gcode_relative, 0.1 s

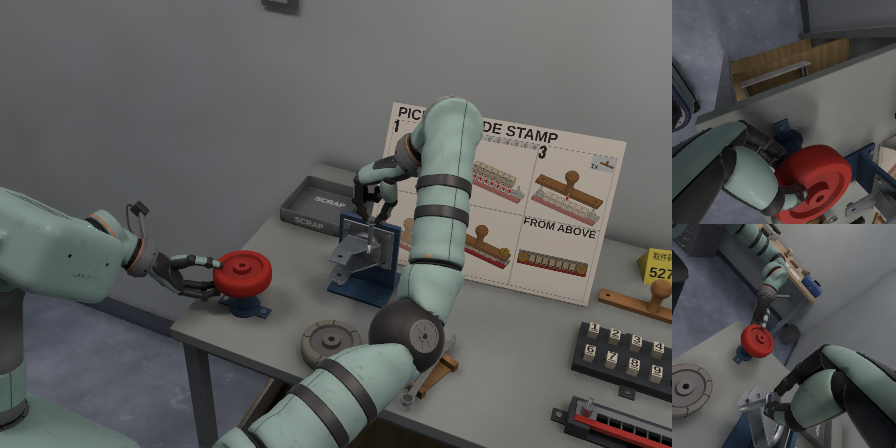R 620 -226 1084, 0 0 -100, 3 100 0, 2, tips 13 29 104, 14 50 105, 6 37 53. L 549 19 929, 50 -86 0, 0 1 100, 24, tips 13 -22 104, 16 -58 105, 3 -58 105. Base. Camera -156 -493 1682, 74 31 -60, 41 -91 3

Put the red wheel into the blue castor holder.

T1 G91 G1 X0.0 Y0.0 Z0.0 A0.0 B0.0 C0.0 S0.0
T2 G91 G1 X0.2 Y0.1 Z7.1 A0.0 B0.0 C0.0 S8.9
